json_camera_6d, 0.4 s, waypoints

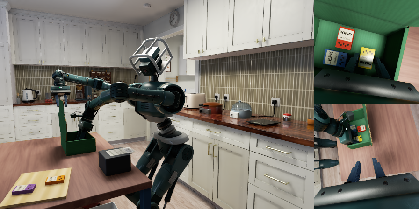R -587 2 1313, 25 92 -31, -86 7 -51, 35. L -447 210 1210, -32 94 -8, -51 -10 85, 47. Base. Camera 364, 0 -99 -11
{"right": {"position": [-0.587, 0.002, 1.313], "rotation": [0.446, -0.391, -0.805, -0.859, 0.066, -0.508], "gripper": 0.035}, "left": {"position": [-0.447, 0.210, 1.210], "rotation": [-0.795, -0.320, -0.516, -0.513, -0.100, 0.852], "gripper": 0.047}, "base": [0.000, 0.000, 0.000]}

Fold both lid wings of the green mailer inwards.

{"right": {"position": [-0.582, 0.010, 1.254], "rotation": [0.440, -0.391, -0.809, -0.863, 0.065, -0.501], "gripper": 0.035}, "left": {"position": [-0.445, 0.135, 1.198], "rotation": [-0.808, -0.316, -0.497, -0.490, -0.106, 0.865], "gripper": 0.047}, "base": [0.000, 0.000, 0.000]}
